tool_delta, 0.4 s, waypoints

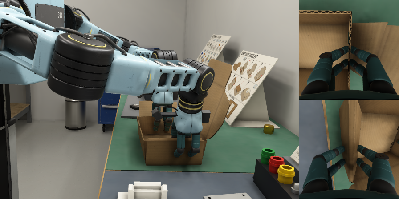R 102 313 801, -3 94 34, -11 -34 94, 26, tips 19 -17 128, 19 25 131, -19 25 131, -19 -16 129. L 52 322 1016, 1 100 -1, -11 1 99, 0, tips 18 7 130, 19 -6 130, -19 -7 130, -19 6 130. Base. Camera 357, 1 22 98, 100 -4 0

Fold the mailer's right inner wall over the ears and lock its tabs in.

R499491505503500501485t500507498i500470489m500470489r500515494 L500500514499500500500t500484492i500523486m500523487r498477486 B500500500
